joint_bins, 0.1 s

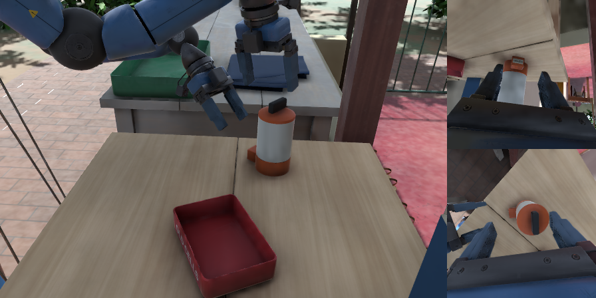R joints -11 37 80 0 -104 147, 663 -96 191, 21 5 -98, 68 -72 12, 94. L joints -15 12 85 28 -61 -41, 599 -20 71, 45 -55 -70, 77 64 0, 63. Torso joints 788. Base. Camera 466 -804 457, 12 85 -51, 99 -14 1

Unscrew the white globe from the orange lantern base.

130 137 108 127 126 148 255 125 138 108 133 136 120 171 128 128 128 128
